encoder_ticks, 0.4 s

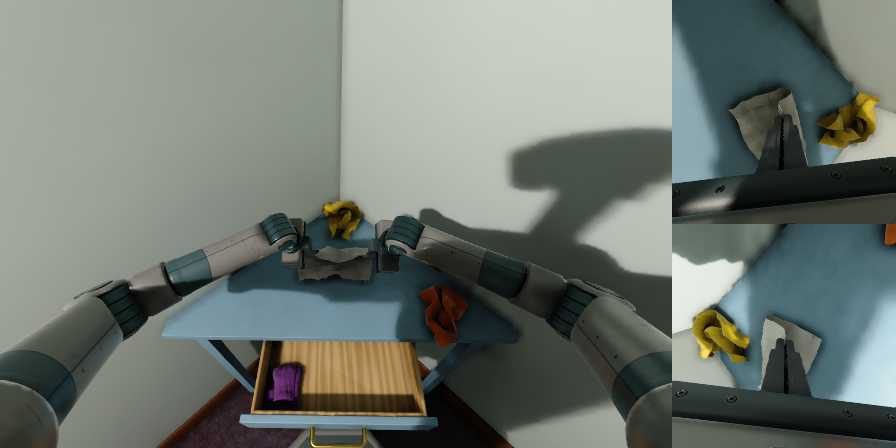R joints 43 31 -68 103 -147 73 -27, 631 -106 882, 41 17 -90, -91 2 -42, 2. L joints 43 27 -66 95 -147 70 -32, 653 85 863, 40 -18 -90, 91 -2 41, 2. Torso joints 875. Base. Head 0 49. Camera 135 0 1597, 66 0 -75, 0 -100 0
2541,2404,1277,3214,381,2875,1746,2,2534,2353,1297,3131,380,2850,1681,2,875,0,0,2048,2048,2601

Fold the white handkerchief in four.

2488,2402,1258,3202,308,2825,1766,4,2499,2355,1286,3129,331,2816,1697,2,875,0,0,2048,2048,2601
